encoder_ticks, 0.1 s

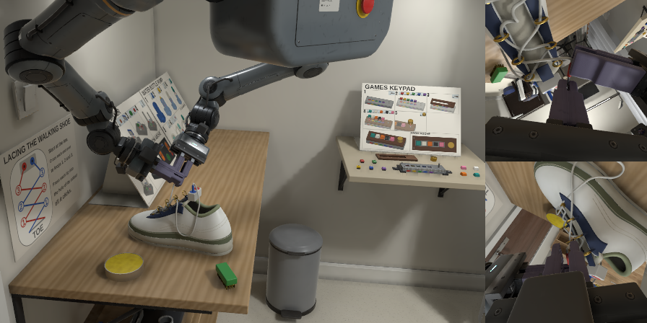R joints 45 26 -77 72 -57 13 143, 394 -3 154, -28 70 -66, -45 -70 -55, 13. L joints 61 22 -105 67 -49 44 -38, 359 16 177, -54 -67 -52, 32 -73 60, 2. Torso joints 645. Base. Camera -542 642 648, 68 -64 -36, -68 -73 3
2558,2341,1177,2862,1396,2200,3672,13,2742,2299,851,2814,1488,2545,1620,2,645,0,0,2048

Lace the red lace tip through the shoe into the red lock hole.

2557,2339,1176,2860,1398,2199,3671,13,2742,2299,851,2814,1488,2546,1620,1,645,0,0,2048
